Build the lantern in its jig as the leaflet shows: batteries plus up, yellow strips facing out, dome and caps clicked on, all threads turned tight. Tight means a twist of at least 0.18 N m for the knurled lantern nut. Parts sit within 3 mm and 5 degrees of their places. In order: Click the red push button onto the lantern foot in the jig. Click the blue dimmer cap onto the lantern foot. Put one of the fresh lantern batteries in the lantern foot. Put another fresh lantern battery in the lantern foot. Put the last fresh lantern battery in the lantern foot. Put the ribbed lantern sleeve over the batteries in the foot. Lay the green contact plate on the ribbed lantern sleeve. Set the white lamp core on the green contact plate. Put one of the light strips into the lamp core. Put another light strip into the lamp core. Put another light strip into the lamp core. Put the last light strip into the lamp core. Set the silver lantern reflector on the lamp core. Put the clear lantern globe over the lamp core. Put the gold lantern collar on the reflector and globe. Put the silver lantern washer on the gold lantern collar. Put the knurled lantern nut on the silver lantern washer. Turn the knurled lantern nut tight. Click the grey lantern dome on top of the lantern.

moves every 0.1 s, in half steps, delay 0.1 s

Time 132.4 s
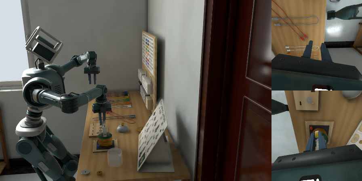C516 R454669639501600500595499530011e419611570 L421633747500600500401500514026e382600807

R517498470500526500500
R510510480500516500500
R504510489500508500500
hold
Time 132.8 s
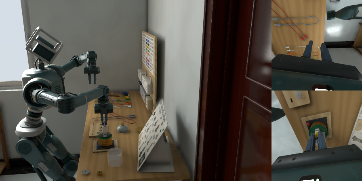C516 R457669633501600500599499513011e417612568 L421633747500600500401500514026e382600807

hold
hold
R498502501
R498504501
R500508500500502500500
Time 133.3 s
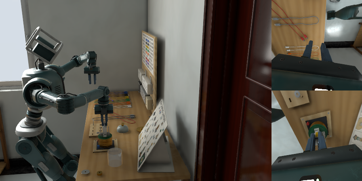C516 R457669633501600500599499513011e417612568 L421633747500600500401500514026e382600807

R500508500
R500508500
R500508500
R500510500500496500500
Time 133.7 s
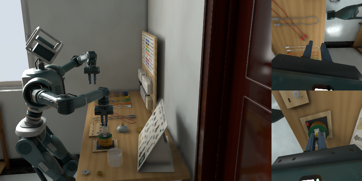C516 R457671633501600500599499512011e417613568 L421633747500600500401500514026e382600807

R500510500500490500500
R500508500500490500500
hold
hold
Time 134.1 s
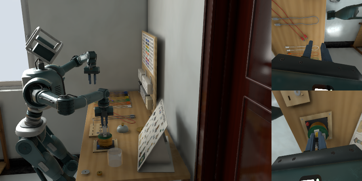C516 R457673633501600500598499517011e417613568 L421633747500600500401500514026e382600807

hold
R500500500500500500510
hold
hold
hold
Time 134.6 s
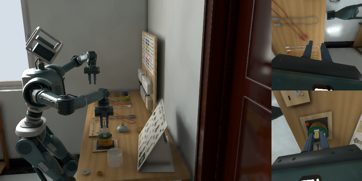C516 R457673633501600500598499517021e417613568 L421633747500600500401500514026e382600807

hold
hold
hold
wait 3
R500474500
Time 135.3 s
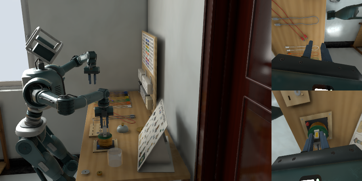C516 R457673633501600500598499517021e417613568 L421633747500600500401500514026e382600807

R498452504500502500504
R491464522500514500500
R482490540500528500500
R480506550498536501500
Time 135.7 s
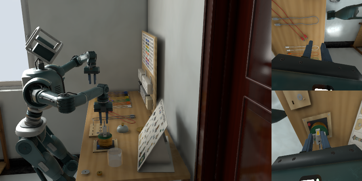C516 R455666637501600500600499507025e419611570 L421633747500600500401500514026e382600807

R476512552500538500500
R475514553500538500500
R475514553500538500500
R476516552500538500500e527496537
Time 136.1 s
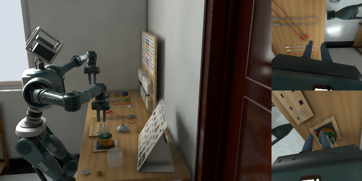C516 R449669649500600500598500478025e425612577 L421633747500600500401500514026e382600807

R476516552500538500500e526500535
R476514552500536500500e527506540
R476514555500536500500e526504543
R478514554502538499500
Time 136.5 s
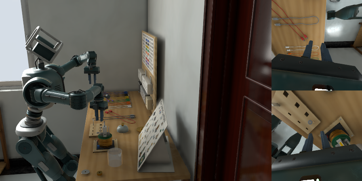C516 R444672661500600500588500452025e431612587 L421633747500600500401500514026e382600807

R476514552500538500500
R476514552500538500500
R476516552500538500500
R476514552500538500500
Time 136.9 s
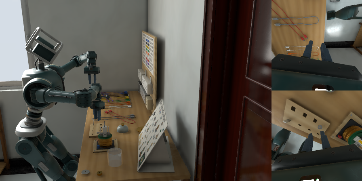C516 R438676674500600500567500426025e436614597 L421633747500600500401500514026e382600807

R476514552502538499500
R478514554502538499500
R478514554500538500500
R476516552500538500500
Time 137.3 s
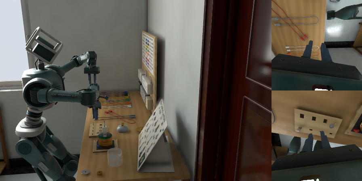C516 R433679686500600500544500410025e439616609 L421633747500600500401500514026e382600807

R476516552502538499500
R476514552502536499500
R477514549500534500500
R483520537500528500500
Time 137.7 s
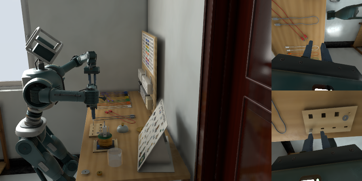C516 R428682696500600500521500402025e441619621 L421633747500600500401500514026e382600807

R491524524500518500500
R496516511
R498506504503502500500
hold
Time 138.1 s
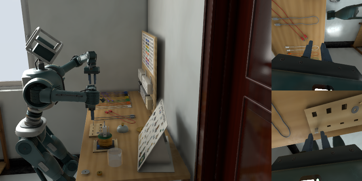C516 R427685699500600501513501401025e441621624 L421633747500600500401500514026e382601807

R500498500500500500500
hold
R500502500
R500518500
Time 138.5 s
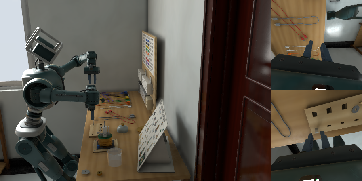C516 R427686699500600501513501401025e441621625 L421633747500600500401500514026e382601807

R500534500
R500532500
R500522500
R500512500
